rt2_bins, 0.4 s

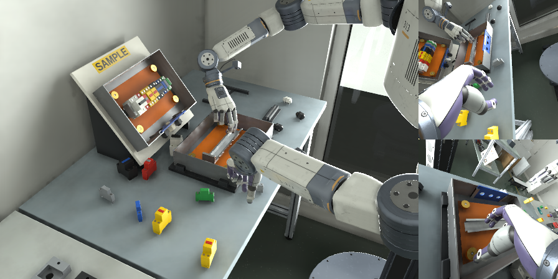R 529 -291 64, -1 3 -100, -41 91 3, 71, tips 15 -8 124, 23 80 126, 6 76 126, -10 41 66, -21 39 59. L 500 120 137, 1 7 -100, 2 100 7, 26, tips 16 -26 124, 24 -68 125, 6 -68 125, -10 -40 66, -21 -39 59. Base. Camera 624 859 837, -3 -81 -59, -100 3 0

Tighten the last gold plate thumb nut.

0 135 112 126 116 121 159 96 128 132 129 128 124 127 128 125 127 128 128 128 128 128 128 128 128 128 128 128 128 186 128 128 128 128 128 128 128 128 128 128 128 128 128 128 128 128 128 128
